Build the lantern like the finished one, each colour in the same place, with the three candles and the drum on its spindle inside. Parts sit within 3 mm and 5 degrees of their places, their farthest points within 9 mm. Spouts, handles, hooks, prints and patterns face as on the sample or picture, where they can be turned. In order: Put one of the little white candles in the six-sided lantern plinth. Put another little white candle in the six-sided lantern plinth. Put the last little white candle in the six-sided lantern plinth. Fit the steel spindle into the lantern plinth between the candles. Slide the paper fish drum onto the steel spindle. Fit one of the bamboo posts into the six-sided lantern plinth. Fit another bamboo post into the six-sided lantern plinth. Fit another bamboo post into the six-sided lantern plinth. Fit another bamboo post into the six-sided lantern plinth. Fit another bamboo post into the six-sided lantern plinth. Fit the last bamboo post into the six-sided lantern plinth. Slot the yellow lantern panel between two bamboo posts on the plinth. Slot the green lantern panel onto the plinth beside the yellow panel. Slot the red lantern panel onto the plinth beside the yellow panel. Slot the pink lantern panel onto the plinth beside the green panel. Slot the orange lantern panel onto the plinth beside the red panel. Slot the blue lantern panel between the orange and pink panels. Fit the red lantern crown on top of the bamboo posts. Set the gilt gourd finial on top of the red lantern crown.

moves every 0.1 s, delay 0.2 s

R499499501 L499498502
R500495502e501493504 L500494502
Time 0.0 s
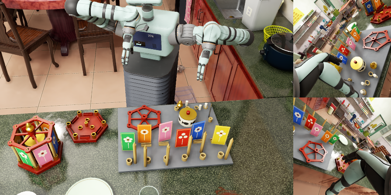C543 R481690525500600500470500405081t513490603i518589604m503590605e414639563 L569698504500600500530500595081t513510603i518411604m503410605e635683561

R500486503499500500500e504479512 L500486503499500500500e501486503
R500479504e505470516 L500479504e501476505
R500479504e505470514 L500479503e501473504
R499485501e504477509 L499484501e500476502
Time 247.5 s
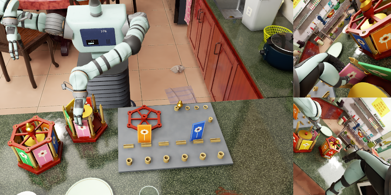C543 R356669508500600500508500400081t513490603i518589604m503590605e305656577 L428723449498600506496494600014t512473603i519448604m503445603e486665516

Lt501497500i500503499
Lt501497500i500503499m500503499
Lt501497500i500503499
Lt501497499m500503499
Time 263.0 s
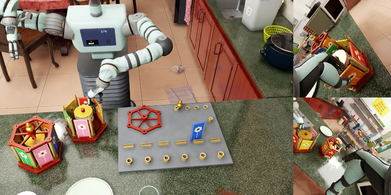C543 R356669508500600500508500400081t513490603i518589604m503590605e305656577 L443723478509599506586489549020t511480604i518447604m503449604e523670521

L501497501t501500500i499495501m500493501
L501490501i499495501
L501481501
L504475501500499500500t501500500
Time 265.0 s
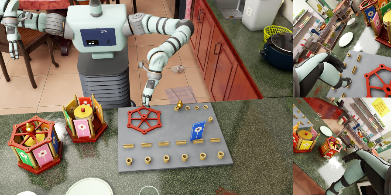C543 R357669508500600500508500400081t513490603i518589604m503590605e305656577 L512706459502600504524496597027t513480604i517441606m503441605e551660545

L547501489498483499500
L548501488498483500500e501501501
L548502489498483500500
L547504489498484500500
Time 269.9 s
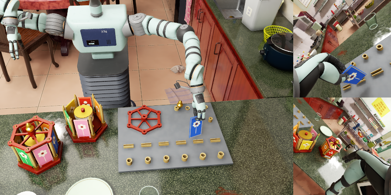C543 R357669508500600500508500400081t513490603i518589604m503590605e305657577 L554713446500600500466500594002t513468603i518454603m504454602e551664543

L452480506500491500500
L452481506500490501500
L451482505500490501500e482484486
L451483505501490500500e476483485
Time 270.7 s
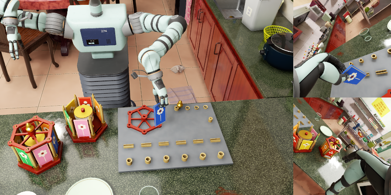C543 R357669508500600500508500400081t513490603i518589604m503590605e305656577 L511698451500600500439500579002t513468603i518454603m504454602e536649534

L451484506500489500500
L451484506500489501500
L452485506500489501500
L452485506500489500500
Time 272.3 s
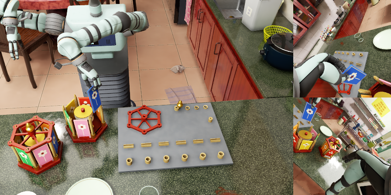C543 R357669508500600500508500400081t513490603i518589604m503590605e305656577 L446682458499600500411499545002t513468603i518454603m504454602e475641526

hold
L502499502
hold
hold
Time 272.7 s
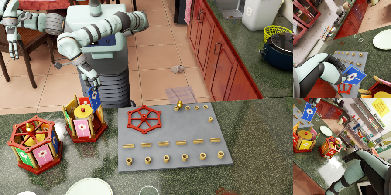C543 R356669508500600500508500400081t513490603i518589604m503590605e305656577 L446682458499600500411499545002t513468603i518454603m504454602e475641526

L502499502
hold
hold
L502502501501501503500
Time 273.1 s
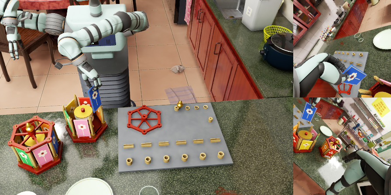C543 R356669508500600500508500400081t513490603i518589604m503590605e305656577 L446682458499600500411499545002t513468603i518454603m504454602e475641526

L502508501501501505500
L502516501501501505500
L501524501501501503500
L500528502
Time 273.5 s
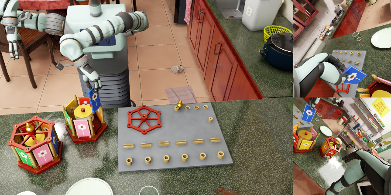C543 R356669508500600500508500400081t513490603i518589604m503590605e305656577 L446688458493600502412493546002t513468603i518454603m504454602e479642525

L499530503500500501500
L498531503
L499531503
L499530503
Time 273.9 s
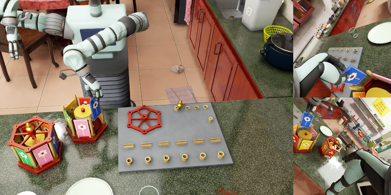C543 R356669508500600500508500400081t513490603i518589604m503590605e305656577 L445701458492600502412492546002t513468603i518454603m504454602e481647522

L499529503
L500524502
L501516502
L501508502
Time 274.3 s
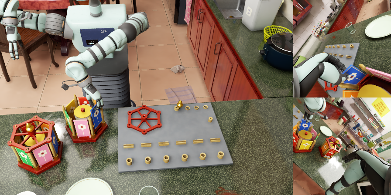C543 R356669508500600500508500400081t513490603i518589604m503590605e305656577 L445714459492600502412492546002t513468603i518454603m504454602e481653520

hold
hold
hold
L501498501500501501500
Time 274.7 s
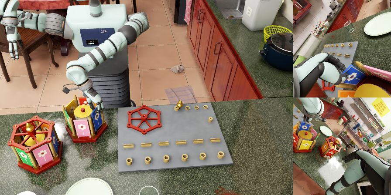C543 R356669508500600500508500400081t513490603i518589604m503590605e305656577 L445716459492600502412492546002t513468603i518454603m504454602e481654519

L500499501
L500501501
L500503501
L501507501
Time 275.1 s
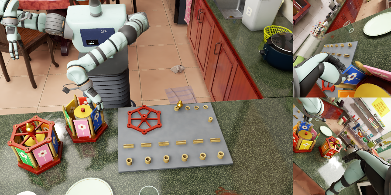C543 R356669508500600500508500400081t513490603i518589604m503590605e305656577 L444717459491600502412491547002t513468603i518454603m504454602e481654519

L501510501
L501511502
L502510502
L502505501
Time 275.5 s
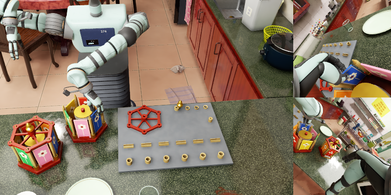C543 R356669508500600500508500400081t513490603i518589604m503590605e305656577 L444721459491600502412491547002t513468603i518454603m504454602e481657519

L501501501
hold
hold
hold
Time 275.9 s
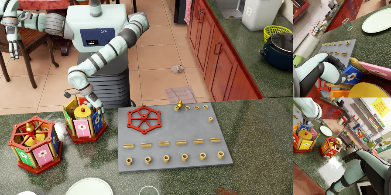C543 R356669508500600500508500400081t513490603i518589604m503590605e305656577 L444723459491600502412491547002t513468603i518454603m504454602e481658518

hold
hold
hold
hold
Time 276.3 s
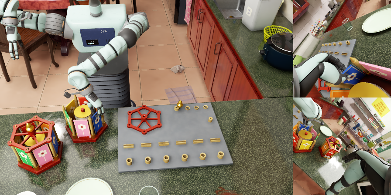C543 R356669508500600500508500400081t513490603i518589604m503590605e305656577 L444723459491600502412491547002t513468603i518454603m504454602e481658518

hold
Lt500499499i500499500m500498501
Lt500502500m500499500
Lm500499500
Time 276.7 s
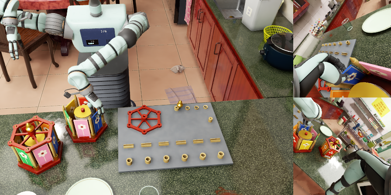C543 R356669508500600500508500400081t513490603i518589604m503590605e305656577 L444723459491600502412491547002t513469603i518454603m504454602e481658518

Lt501503500i500499500m500499500
Lt500503501
Lt499503501i500499500m500499500
Lt499504500i500499500m500498500
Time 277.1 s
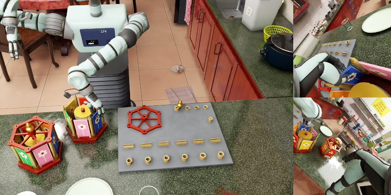C543 R356669508500600500508500400081t513490603i518589604m503590605e305656577 L444723459491600502412491547006t514471603i518453603m504452602e481658518

Lt499504500i500497501m500497501
Lt499504500
Lt499504500i500497501m499497501
Lt499504500i500497501m499497501
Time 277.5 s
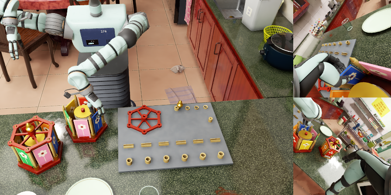C543 R356669508500600500508500400081t513490603i518589604m503590605e305656577 L444723459491600502412491547013t512476604i518450603m504450603e481658518

hold
Lt500501500i500497501m500497501
Li500497501m500497501
hold
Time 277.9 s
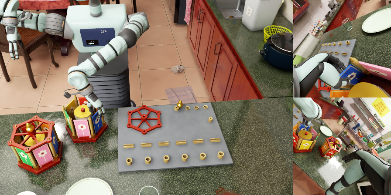C543 R356669508500600500508500400081t513490603i518589604m503590605e305656577 L444723459491600502412491547020t512479604i518447605m504446604e481658518

Li499497500m500497501
hold
L501495502t501504501i500494501m500495501
L501487502t501509500i500489500m500490500
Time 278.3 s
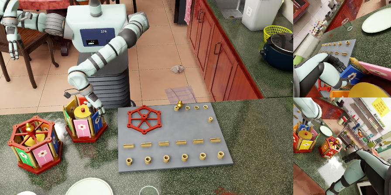C543 R356669508500600500508500400081t513490603i518589604m503590605e305656577 L444723459491600502412491547023t512479604i518444605m503443605e481658518

L502477502t501513500i500486500m500486500
L505467503499501500500t500511500
L510463505499502500500
L519472508500505499500
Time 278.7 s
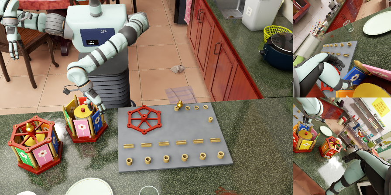C543 R356669508500600500508500400081t513490603i518589604m503590605e305656577 L445714459491600501412492548047t513490604i518430605m503430605e483652520

L530485511500508499500
L539500515500511499500
L545512517499514498500
L546519517499515498500
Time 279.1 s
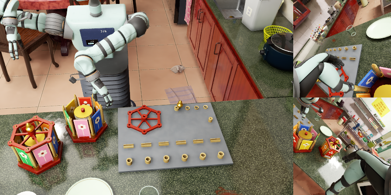C543 R356669508500600500508500400081t513490603i518589604m503590605e305656577 L460709464493600501420494560052t512493604i518429605m503428605e499644522

L544523517500515498500
L542525517500515497500
L542525517499514497500
L541527517499513498500
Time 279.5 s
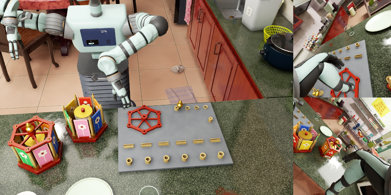C543 R357669508500600500508500400081t513490603i518589604m503590605e305656577 L477718470497600501434497575052t512493604i518429605m503428605e522647527

L540530516500512499500e538518517
L536533514500510499500
L530534511499508499500
L520531507499505499500
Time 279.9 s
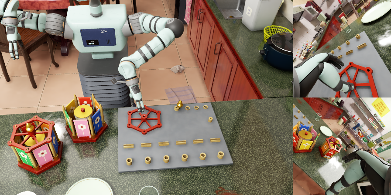C543 R357669508500600500508500400081t513490603i518589604m503590605e305657577 L496734477499600500451500587052t512493604i518429605m503428605e540655534

L510525505500503499500
L504512503
hold
L500499501
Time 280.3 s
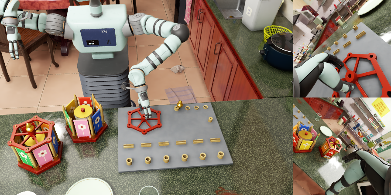C543 R357669508500600500508500400081t513490603i518589604m503590605e305657577 L500743479500600500454501589052t512493604i518429605m503428605e544662536

hold
L500500501t500495500i500504500m500504500
L500506501t500496500i500503500m500501500
L500511501500499501500t500499500i500501500
L499512501t500498500i500501500m500501500
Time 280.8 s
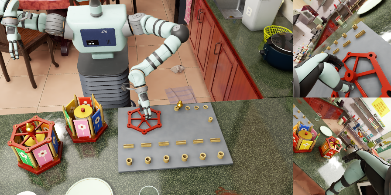C543 R357669508500600500508500400081t513490603i518589604m503590605e305657577 L500744479500600499454501589049t512491604i518430605m503430605e544663535

L500509501500500500500t501492500i500505500m500503500
Lt500498500i500502500
L500499501
hold
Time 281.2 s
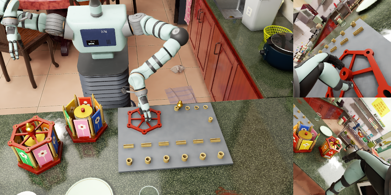C543 R357669508500600500508500400081t513490603i518589604m503590605e305657577 L500749479500600500454500589040t513486605i518434605m504432605e543666534

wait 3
L500499500
hold
hold
Lt500499500i500503500m500502500
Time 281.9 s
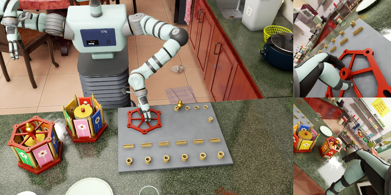C543 R357669508500600500508500400081t513490603i518589604m503590605e305657577 L500749478500600500454500589043t513488604i518433605m504433605e543666534

Lt501490500i501504501m500504501
Lt501488500i502509499m500508498
Lt501488499i501509499m500508498
Lt501487498i500509498m500508497
Lt501487498i500508498m500508497
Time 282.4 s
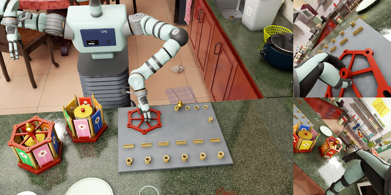C543 R357669508500600500508500400081t513490603i518589604m503590605e305657577 L500749478500600500454500589028t513480605i519439605m504438604e543666534

Lt500487498i500508498m500508497
Lt499486497
Lm500508497
Lt498486497
hold
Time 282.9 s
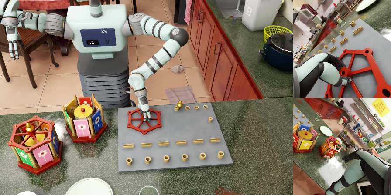C543 R357669508500600500508500400081t513490603i518589604m503590605e305657577 L500749478500600500454500589024t513478605i520442605m503442603e543666534

hold
L500488501
L500477501
L499466501e500480506
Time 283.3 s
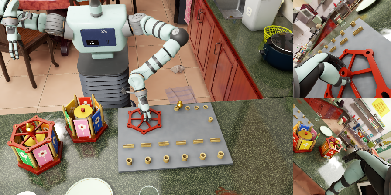C543 R357669508500600500508500400081t513490603i518589604m503590605e305657577 L500748478500600500454500589024t511478605i520442605m503442603e543665534

L497456501e500475508
L492452500500501500500e497475508
L486453499500502500500e493476504
L479455497500503500500
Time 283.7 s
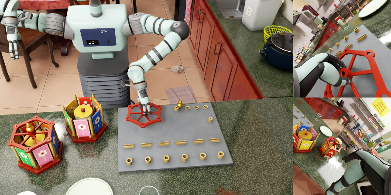C543 R357669508500600500508500400081t513490603i518589604m503590605e305656577 L498732478500600500454500589024t511478605i520443604m503442603e544654538

L473460496501505500500
L467464495500506500500
L462469495500507500500
L458474495500508500500
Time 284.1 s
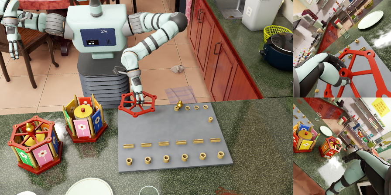C543 R357669508500600500508500400081t513490603i518589604m503590605e305656577 L486712476500600500461500592024t511478605i520443604m503442603e537645537

L456480494500509500500
L455484494500510500500
L454487494500510501500
L454489494499510501500
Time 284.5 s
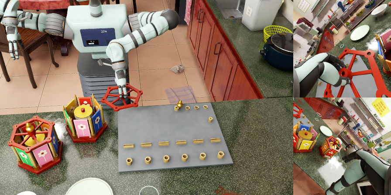C543 R356669508500600500508500400081t513490603i518589604m503590605e305656577 L469704474500600500472500596024t511478605i520443604m503442603e524641531

L454490494499510500500
L453492494500510500500
L454496493500509501500
L457502494499508501500
